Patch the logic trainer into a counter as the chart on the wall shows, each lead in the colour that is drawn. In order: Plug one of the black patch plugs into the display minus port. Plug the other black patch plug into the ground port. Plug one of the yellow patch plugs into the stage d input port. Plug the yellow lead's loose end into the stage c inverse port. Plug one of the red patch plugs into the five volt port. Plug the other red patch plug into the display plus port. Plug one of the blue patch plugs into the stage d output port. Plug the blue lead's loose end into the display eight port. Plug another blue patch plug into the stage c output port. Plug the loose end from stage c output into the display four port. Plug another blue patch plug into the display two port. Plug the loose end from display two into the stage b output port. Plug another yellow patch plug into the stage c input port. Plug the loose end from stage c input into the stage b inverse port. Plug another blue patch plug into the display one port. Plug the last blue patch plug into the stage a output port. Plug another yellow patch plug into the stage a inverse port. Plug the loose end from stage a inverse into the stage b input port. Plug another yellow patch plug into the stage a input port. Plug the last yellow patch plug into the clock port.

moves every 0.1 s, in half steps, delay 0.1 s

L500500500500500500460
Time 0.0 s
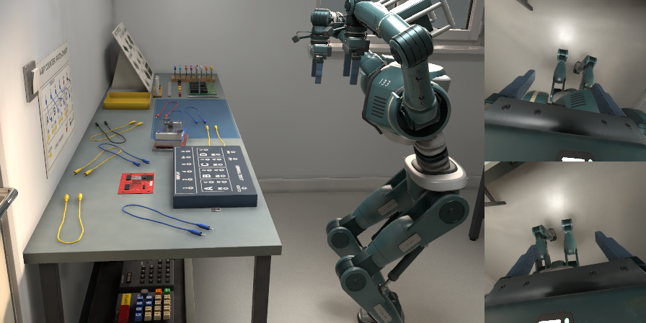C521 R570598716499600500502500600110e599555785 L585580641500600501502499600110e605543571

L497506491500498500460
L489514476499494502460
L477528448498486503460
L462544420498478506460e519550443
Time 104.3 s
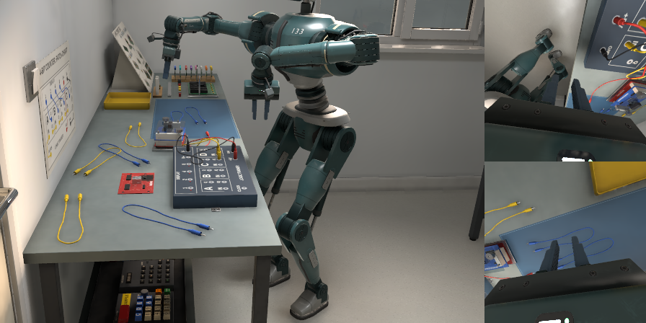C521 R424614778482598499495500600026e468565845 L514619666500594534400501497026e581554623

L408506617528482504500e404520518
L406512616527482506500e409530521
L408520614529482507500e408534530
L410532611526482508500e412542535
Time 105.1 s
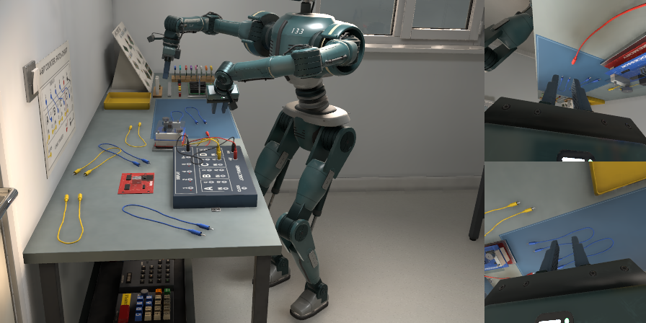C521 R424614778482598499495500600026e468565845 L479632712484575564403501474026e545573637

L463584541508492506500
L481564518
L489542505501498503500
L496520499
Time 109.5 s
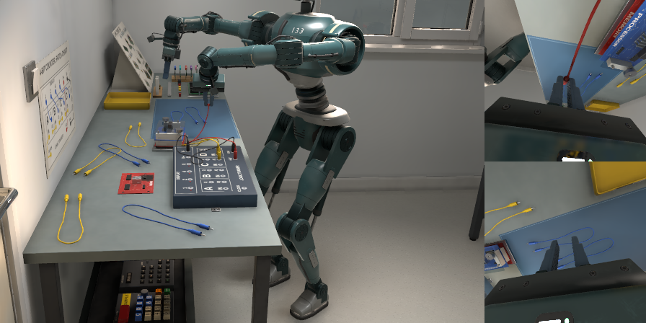C521 R424614778482598499495500600026e468565845 L473618705501591541400499503009e536555645

L505476374438546510500
L503486370438546514500
L498494369441544521500
L497498371443544525500
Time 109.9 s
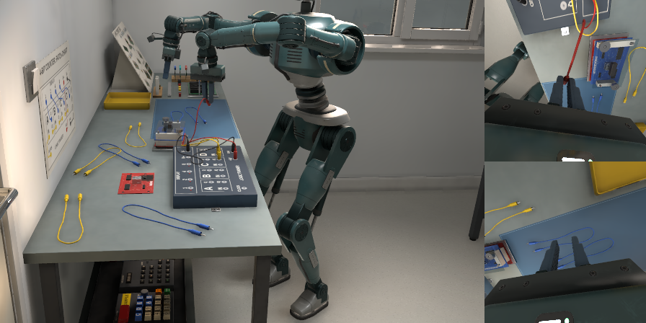C521 R424614778482598499495500600026e468565845 L474613676497600494408499539009e540543645

L495500374444544530500
L492502382446544534500
L490512392451544537500
L488528406455544539500
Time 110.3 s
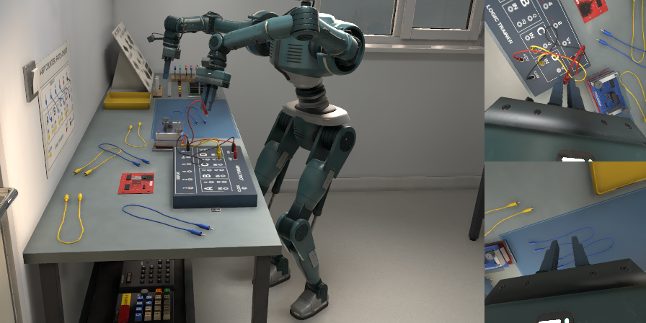C521 R424614778482598499495500600026e468565845 L473614654471589465422500563009e552539637

L488562435465536534500
L489596462478524526500
L474594471488512514500
L457568464
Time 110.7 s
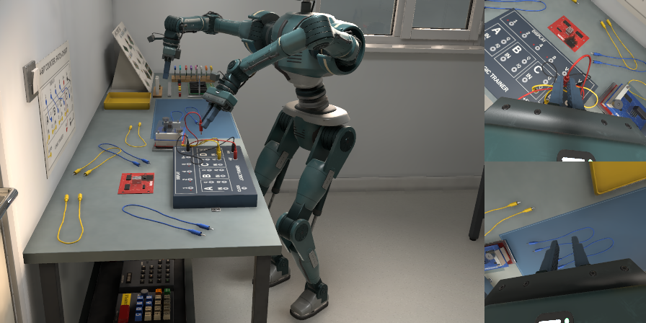C521 R424614778482598499495500600026e468565845 L471629642445572457439500579009e554551632

L454534467
L466514475
L483502486
hold
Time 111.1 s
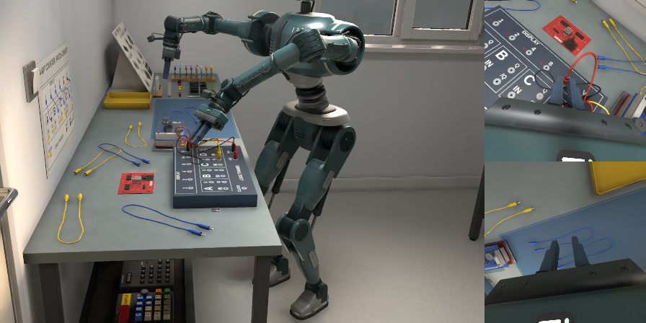C521 R424614778482598499495500600026e468565845 L462635636444571457439500579009e550555633

L498500499
hold
hold
hold
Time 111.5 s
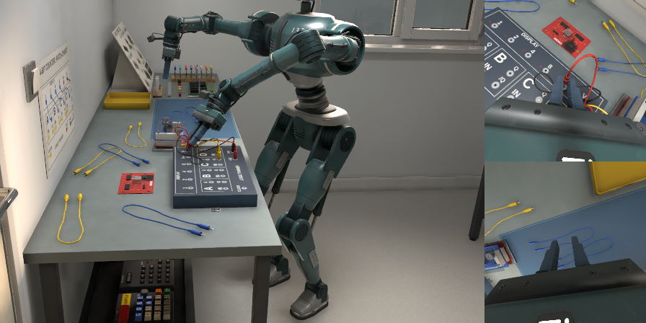C521 R424614778482598499495500600026e468565845 L462635636444571457439500579009e550555633

hold
L499508504
L499516509
L498520506
L499516502
L500512500
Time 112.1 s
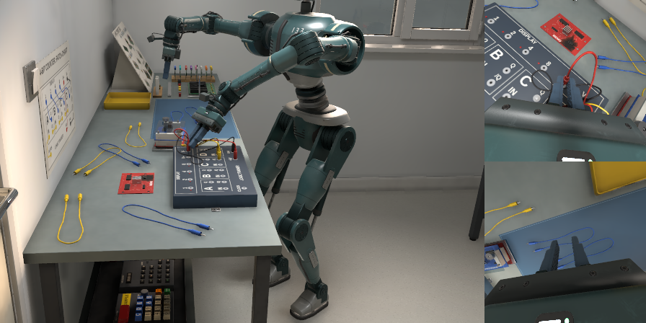C521 R424614778482598499495500600026e468565845 L462638637444571457439500579009e549557634

L500508500
L500508500
L500510500
hold
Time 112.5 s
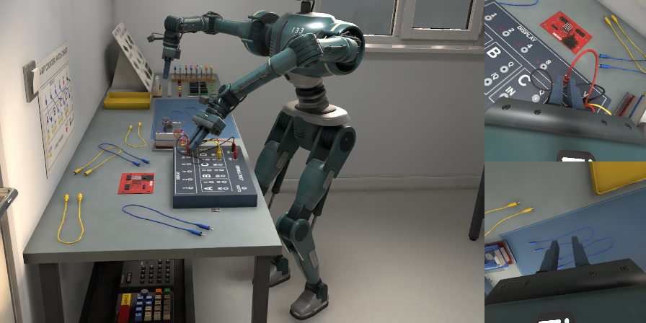C521 R424614778482598499495500600026e468565845 L462640637444571457439500579009e549558634

L500504500
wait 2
L500504500
L500508500
L500510500
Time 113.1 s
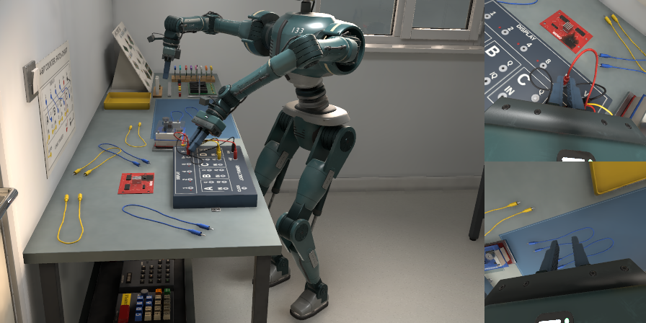C521 R424614778482598499495500600026e468565845 L462641637444570456439500579009e549559634

L502514501
L502516501
L502518501
L502522501
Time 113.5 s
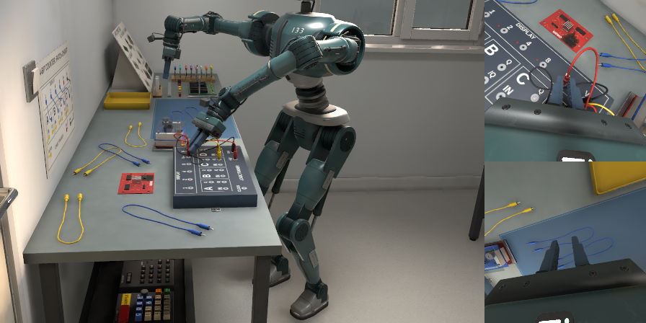C521 R424614778482598499495500600026e468565845 L462642637443570456439500579009e548560634

L502524501
L503528502
L503528502
L503530502
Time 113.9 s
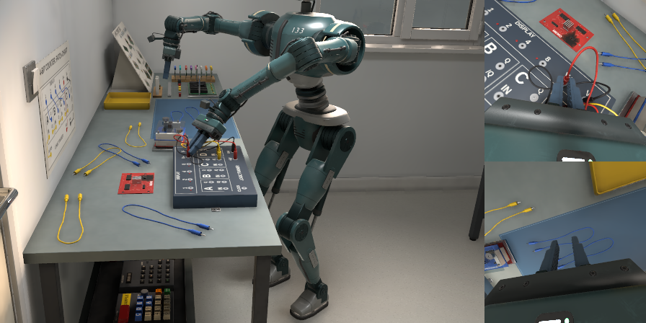C521 R424614779482598499495500600026e468564845 L462643637443569456439500579009e548561634

L503534502
L498504499500500500500
L500504500503500495500
hold
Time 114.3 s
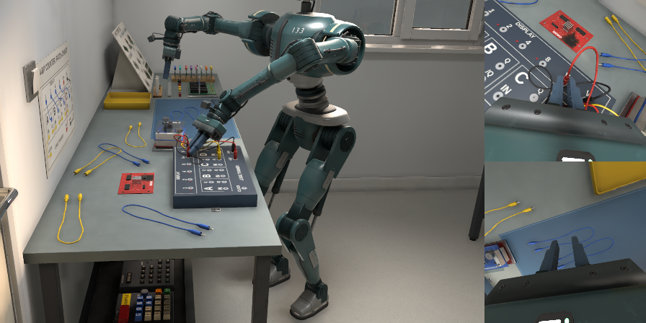C521 R424614778482598499495500600026e468565845 L462643637443569456439500579009e548561634

hold
hold
hold
L500500500500500500500
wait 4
L500500500500500500516
